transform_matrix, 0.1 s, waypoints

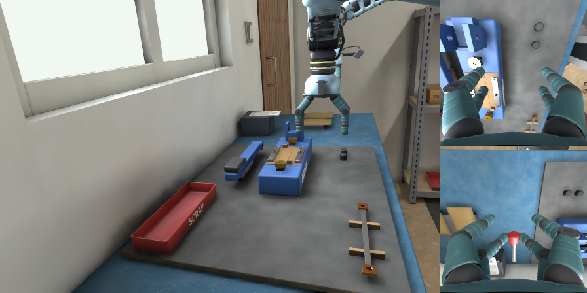R 483 -162 164, 0 0 -100, -24 97 0, 57, tips 19 -37 131, 19 37 131, -19 16 131, -19 -16 131. L 435 89 117, 1 2 -100, -97 -23 -2, 91, tips 19 53 131, 19 -54 132, -19 -54 132, -19 54 132. Base. Camera 195 865 336, 56 -77 -30, -82 -56 -10
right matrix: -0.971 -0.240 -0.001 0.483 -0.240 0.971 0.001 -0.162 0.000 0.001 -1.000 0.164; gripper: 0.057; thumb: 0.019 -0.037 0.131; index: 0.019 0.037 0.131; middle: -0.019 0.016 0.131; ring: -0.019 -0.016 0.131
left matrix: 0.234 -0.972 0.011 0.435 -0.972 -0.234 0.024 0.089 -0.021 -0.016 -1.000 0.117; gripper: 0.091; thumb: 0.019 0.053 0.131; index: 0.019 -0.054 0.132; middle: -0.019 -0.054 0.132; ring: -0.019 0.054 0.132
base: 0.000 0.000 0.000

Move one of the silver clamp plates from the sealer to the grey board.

right matrix: -0.974 -0.226 0.003 0.483 -0.226 0.974 0.004 -0.162 -0.004 0.003 -1.000 0.165; gripper: 0.058; index: 0.019 0.036 0.131; middle: -0.019 -0.001 0.124; ring: -0.019 0.001 0.124
left matrix: 0.235 -0.972 0.013 0.460 -0.972 -0.234 0.026 0.114 -0.022 -0.018 -1.000 0.113; gripper: 0.053; thumb: 0.019 0.030 0.114; index: 0.019 -0.035 0.118; middle: -0.019 -0.033 0.116; ring: -0.019 0.035 0.118
